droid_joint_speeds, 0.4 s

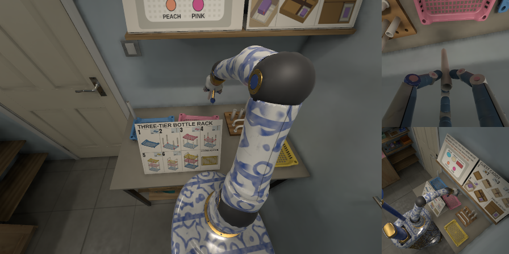R joints 22 19 18 106 -21 19 -33, 634 -72 289, 60 -9 -79, 59 71 37, 15, tips 0 -16 146, 15 9 146, -12 6 146. Torso joints 571. Base. Camera 13 140 787, 59 -9 -80, -15 -99 0

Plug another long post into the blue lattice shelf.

[-0.35, 0.20, 0.08, -0.23, -0.10, 0.18, 0.05, 1.00, 0.000, 0.000, 0.000, 0.000, 0.000, 0.000, 0.000, 0.000, 0.000, 0.000, 0.000, 0.000, 0.000]
